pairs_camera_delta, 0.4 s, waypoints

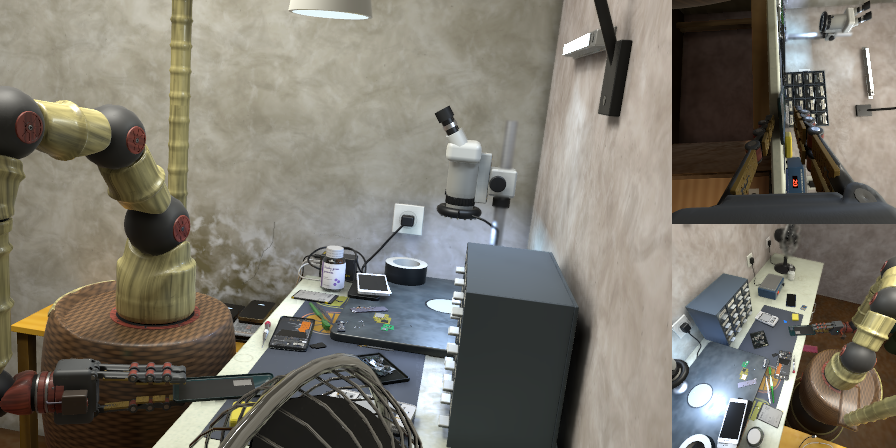R -268 268 1075, 97 2 24, 8 -97 -22, 32. Camera 519, 8 -97 -22

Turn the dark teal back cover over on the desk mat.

rotation rx=-0.1 ry=+0.0 rz=+0.0 grip=-32
